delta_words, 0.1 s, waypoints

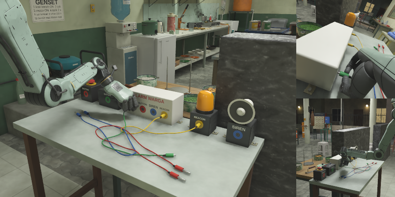R -90 489 1149, 19 95 24, 78 0 -63, 0, tips 22 41 128, 25 67 130, 8 54 74, -13 53 66. Base. Camera 524, 0 35 94, 100 0 0

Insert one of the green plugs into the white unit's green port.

R right 2 up 2 away 4 tipaway 0 open 1t504519489i504483490m500500500r500500500 B500500500
